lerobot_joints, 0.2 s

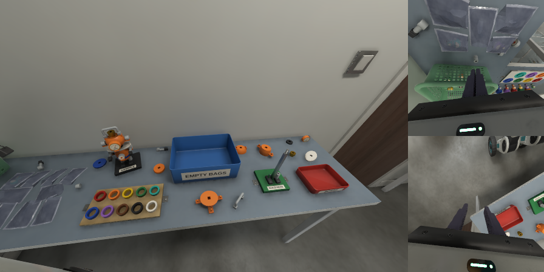R joints 123 78 -117 87 -84 96 -150, 421 -520 178, 0 0 -100, 38 93 0, 49. L joints 93 88 -110 51 -116 78 -85, 207 873 92, -34 48 -81, -82 -58 0, 3. Torso joints 345. Base. Head 13 40. Camera 153 19 524, 75 17 -64, 23 -97 0
{"right_j1.pos": 122.5, "right_j2.pos": 78.2, "right_j3.pos": -116.7, "right_j4.pos": 87.2, "right_j5.pos": -83.9, "right_j6.pos": 95.6, "right_j7.pos": -150.0, "right_grip.pos": 39, "left_j1.pos": 92.8, "left_j2.pos": 88.0, "left_j3.pos": -109.8, "left_j4.pos": 50.5, "left_j5.pos": -116.2, "left_j6.pos": 77.8, "left_j7.pos": -85.2, "left_grip.pos": 2, "t1.pos": 345.1, "forward.pos": 0.0, "left.pos": 0.0, "turn_left.pos": 0.0, "pan.pos": 13.2, "tilt.pos": 40.1}

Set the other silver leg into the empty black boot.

{"right_j1.pos": 122.5, "right_j2.pos": 78.2, "right_j3.pos": -116.7, "right_j4.pos": 87.2, "right_j5.pos": -83.9, "right_j6.pos": 95.6, "right_j7.pos": -149.9, "right_grip.pos": 39, "left_j1.pos": 91.9, "left_j2.pos": 90.1, "left_j3.pos": -109.6, "left_j4.pos": 46.7, "left_j5.pos": -108.1, "left_j6.pos": 71.7, "left_j7.pos": -96.2, "left_grip.pos": 27, "t1.pos": 345.2, "forward.pos": 0.0, "left.pos": 0.0, "turn_left.pos": 0.0, "pan.pos": 13.2, "tilt.pos": 40.1}
